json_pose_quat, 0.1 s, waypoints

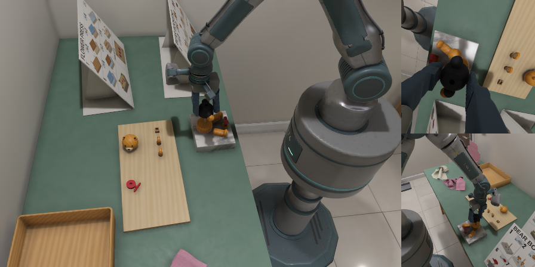R 499 -69 135, -1 2 -100, 99 11 -1, 53. Base. Camera 585 723 970, -8 -63 -77, -100 6 5
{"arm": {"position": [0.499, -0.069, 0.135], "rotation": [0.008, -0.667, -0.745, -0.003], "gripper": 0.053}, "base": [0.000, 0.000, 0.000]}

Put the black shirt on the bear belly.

{"arm": {"position": [0.498, -0.068, 0.103], "rotation": [0.005, -0.662, -0.749, -0.006], "gripper": 0.043}, "base": [0.001, 0.001, 0.000]}
